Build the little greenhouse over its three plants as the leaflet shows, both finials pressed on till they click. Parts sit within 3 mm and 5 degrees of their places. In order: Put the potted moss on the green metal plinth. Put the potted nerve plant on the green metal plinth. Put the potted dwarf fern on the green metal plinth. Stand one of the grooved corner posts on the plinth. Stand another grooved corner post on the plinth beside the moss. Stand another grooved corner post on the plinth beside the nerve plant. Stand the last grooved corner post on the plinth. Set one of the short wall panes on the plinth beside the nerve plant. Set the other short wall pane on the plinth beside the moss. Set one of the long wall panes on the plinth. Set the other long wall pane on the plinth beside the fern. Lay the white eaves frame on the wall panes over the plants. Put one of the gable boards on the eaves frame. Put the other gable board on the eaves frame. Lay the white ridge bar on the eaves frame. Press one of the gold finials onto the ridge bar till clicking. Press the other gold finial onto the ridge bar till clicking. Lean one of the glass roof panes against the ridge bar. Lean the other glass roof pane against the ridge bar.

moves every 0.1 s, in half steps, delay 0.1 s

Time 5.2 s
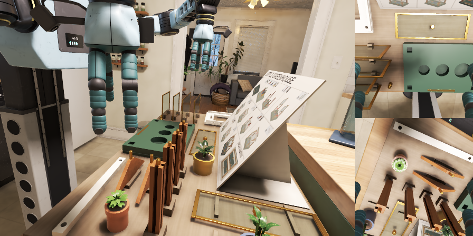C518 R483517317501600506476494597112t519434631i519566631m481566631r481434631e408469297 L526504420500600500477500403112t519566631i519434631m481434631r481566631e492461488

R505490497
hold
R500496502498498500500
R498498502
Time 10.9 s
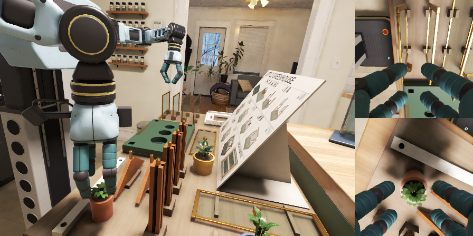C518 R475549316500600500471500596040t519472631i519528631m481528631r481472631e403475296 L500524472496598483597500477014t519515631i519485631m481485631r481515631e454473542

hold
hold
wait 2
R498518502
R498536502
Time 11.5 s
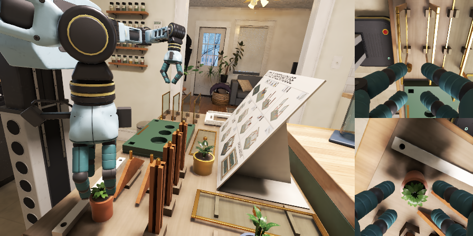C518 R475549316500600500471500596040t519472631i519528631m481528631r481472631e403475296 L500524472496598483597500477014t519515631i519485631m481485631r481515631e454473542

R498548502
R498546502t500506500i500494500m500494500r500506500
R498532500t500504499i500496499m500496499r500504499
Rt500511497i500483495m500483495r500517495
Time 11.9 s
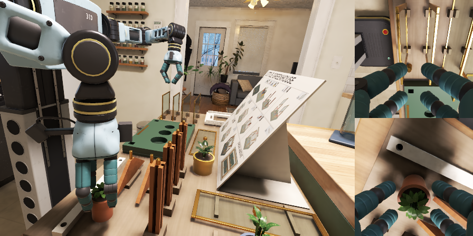C518 R475557316500600500471500596033t519476631i519525631m481525631r481475631e405476296 L500524472496598483597500477014t519515631i519485631m481485631r481515631e454473542

Rt500505500i500495500m500495500r500505500
Ri500497501m500497501r500503501
Rt500501500i500497500m500497500r500503500
Rt500511495i500481492m500481492r500519492
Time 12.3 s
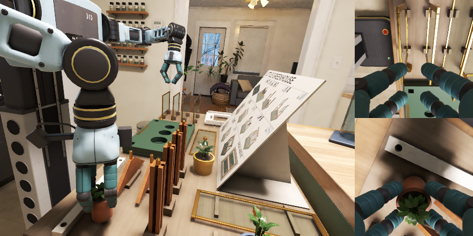C518 R475557316500600500471500596023t519480631i519519631m481519631r481481631e405476296 L500524473496598483597500477014t519515631i519485631m481485631r481515631e454473542

Rt500520491i500468483m500468483r500532483
R498496502t500521490i500467481m500467481r500534480
R500478508i500468481
R504454518
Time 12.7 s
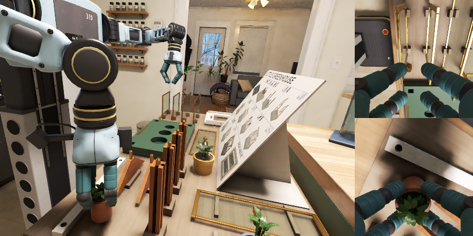C518 R475557316500600500471500596015t519484629i519515629m481515629r481483630e405476296 L500524472496598483597500477014t519515631i519485631m481485631r481515631e454473542

R511426543t499514495i500476488m500476488r500526487
R518406568t499512496i500479490m500479490r500523489e527474503 Le502502500
R524398595t499514494i500475487m500476487r500527486e549470508 L498500502
R530400612t499517492i500472484m500473484r500530483e568464514
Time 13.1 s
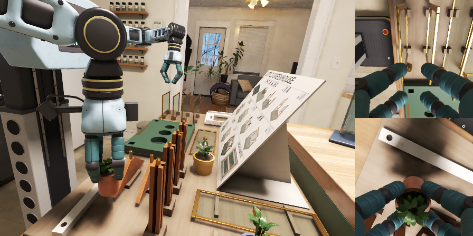C518 R478544325501600500471500596016t519483629i519515629m481515629r481483630e408473297 L500524472496598483597500477014t519515631i519485631m481485631r481515631e454473542

R532420626t499520491i500469482m500470482r500533481e586466523
R535446638t499519491
R535478650i500469481r500533480
R537502658
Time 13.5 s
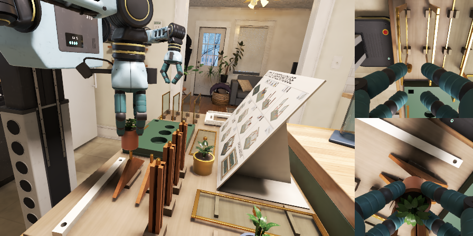C518 R484533346500600499471501596015t519484629i519515629m481515629r481484630e423468301 L500524473496598483597500477014t519515631i519485631m481485631r481515631e454473542

R540518663
R539528666e629500589
R539534666m500469481
R538536664
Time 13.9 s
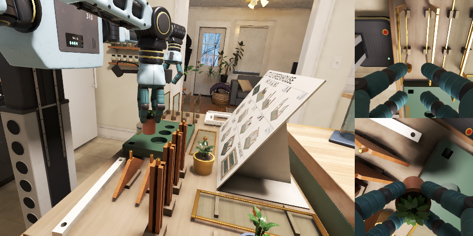C518 R491537372500600499471501596015t519484629i519515629m481515629r481484630e444468314 L500524473496598483597500477014t519515631i519485631m481485631r481515631e454473542

R538538664
R538538664
R537536660
R536536652
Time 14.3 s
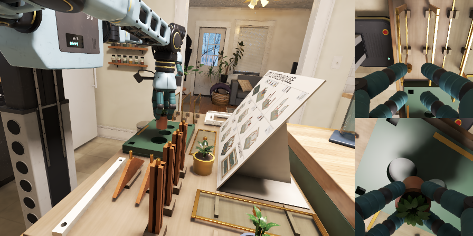C518 R497542394499600499471501596015t519484629i519515629m481515629r481484630e456470328 L500524473496598483597500477014t519515631i519485631m481485631r481515631e454473542

R529532629
R520526598
R510516559
R504508528
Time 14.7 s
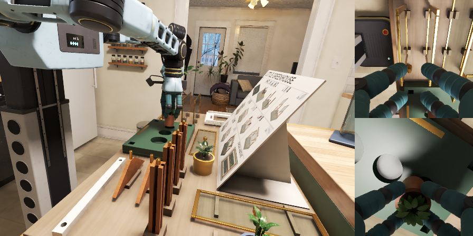C518 R502548416499600499471501596015t519484629i519515629m481515629r481484630e465476351 L500524473496598483597500477014t519515631i519485631m481485631r481515631e454473542

hold
hold
R498500500
hold
hold
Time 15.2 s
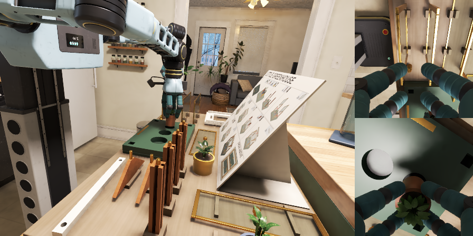C518 R502548417500600500471500596015t519484629i519515629m481515629r481484630e465476352 L500524473496598483597500477014t519515631i519485631m481485631r481515631e454473542

R496500501502500498500
R496506499
R496514499
R496522499
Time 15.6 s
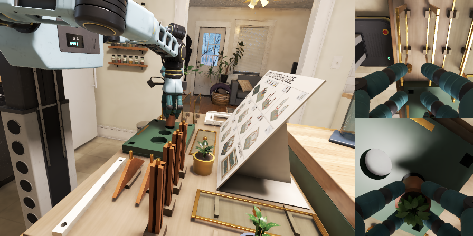C518 R502549417501600500471500596015t519484629i519515629m481515629r481484630e465476352 L500524473496598483597500477014t519515631i519485631m481485631r481515631e454473542

R498526498
R498524498
R498522498
R498516498
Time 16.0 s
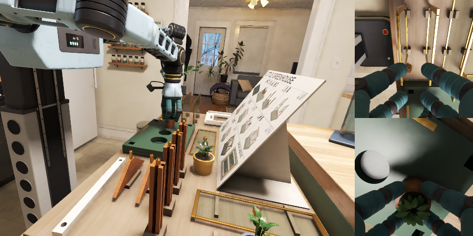C518 R502553417501600500471500596015t519484629i519515629m481515629r481484630e465479352 L500524473496598483597500477014t519515631i519485631m481485631r481515631e454473542

hold
hold
hold
Rt499514494i501475487m501476487r501527486
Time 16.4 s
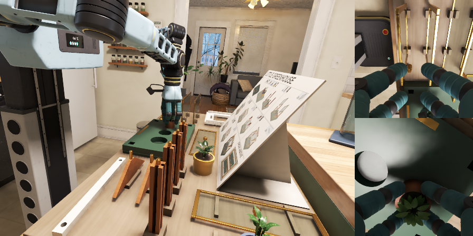C518 R502554417501600500471500596018t519482629i519517630m481516630r481482630e465479352 L500524473496598483597500477014t519515631i519485631m481485631r481515631e454473542

Rt500505499i500491497m500491497r500510497
Rt500499500i500501500m500501500r500499500
Rt500497500i500503500m500503500r500497500
Rt500496500i500504500m500504500r500496500
hold
Rt500498500
Rt500500499
R498494498t500499500i500503500m500503500r500498500
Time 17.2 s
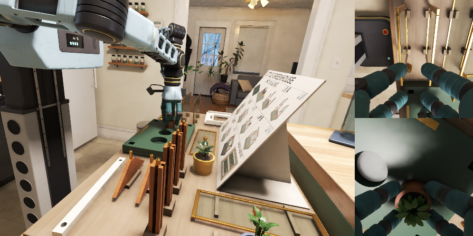C518 R502555417501600500471500596026t519478629i519520630m481520630r481479630e465480352 L500524473496598483597500477014t519515631i519485631m481485631r481515631e454473542

R498474498t499497502i500504501m500504501r500497501
R499450496500496500500i500504501m500505501r500497501
R508436480500472500500t499497502i500503501r500497501
R520432459500442500500
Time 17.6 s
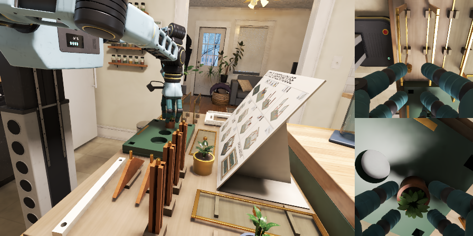C518 R502550417501600501470500595032t519476631i519524630m481524631r481476631e465478352 L500524473496598483597500477014t519515631i519485631m481485631r481515631e454473542

R537434431498408500500t500499500i500502500
R549434412498386500500t500496500i500505500m500505500r500495500
R559438400498372500500r500496500
R561442393498366500500t500495500i500505500m500506500r500495500
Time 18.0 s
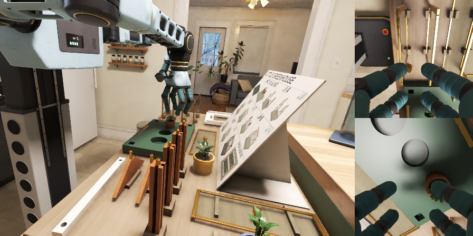C518 R510538404501600501422500563040t518472631i519528631m481528631r481472631e463472343 L500524473496598483597500477014t519515631i519485631m481485631r481515631e454473542

R563452391498364500500
R563458389498364500500t500496500i500504500m500504500r500495500
R560472387498364498500
R558482386498364498500t500496500i500505500m500504500r500495500
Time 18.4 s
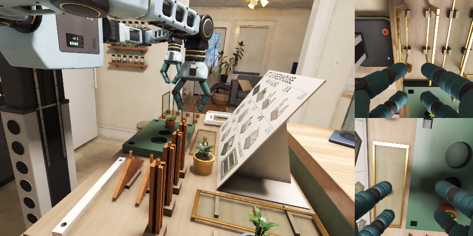C518 R520531387500600500400500493048t518468631i519532631m481532631r481468631e461470338 L500524473496598483597500477014t519515631i519485631m481485631r481515631e454473542

R551498383500364498500r500497500
R543514383500364498500t500496500i500505500m500504500r500496500
R527538386498368498500
R510556394498376498500
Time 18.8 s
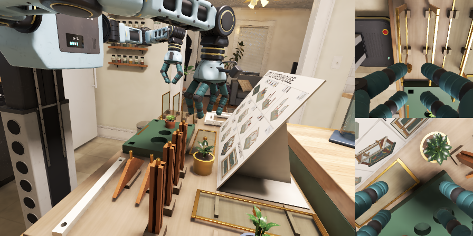C518 R528533368500600501432500426057t518464631i519537631m481536631r481464631e459472334 L500524473496598483597500477014t519515631i519485631m481485631r481515631e454473542

R491566416498400498500
R479564441500428498500
R479546468500458498500
hold
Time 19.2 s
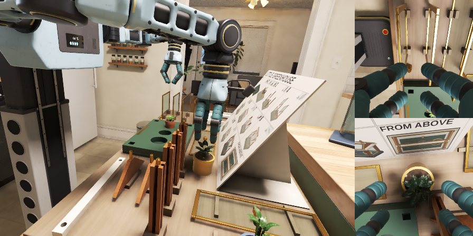C518 R526543357500600500473500404058t518463631i519538631m481537631r481463631e456477328 L500524473496598483597500477014t519515631i519485631m481485631r481515631e454473542

hold
hold
hold
hold
